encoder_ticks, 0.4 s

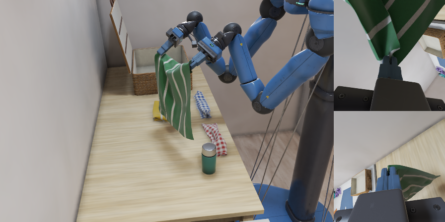R joints 13 24 132 34 -102 30, 588 -211 426, 77 37 -51, -2 -80 -61, 4. L joints -54 26 127 -70 -106 -121, 480 2 442, 82 39 -40, -56 69 -46, 3. Torso joints 716. Base. Camera 656 1140 926, -5 -86 -52, -99 9 -6
2198,2325,3551,2429,892,2388,4,1429,2338,3489,1253,837,666,3,716,0,0,2048

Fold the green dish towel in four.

2214,2247,3542,2432,954,2332,6,1431,2294,3483,1289,817,725,0,716,0,0,2048
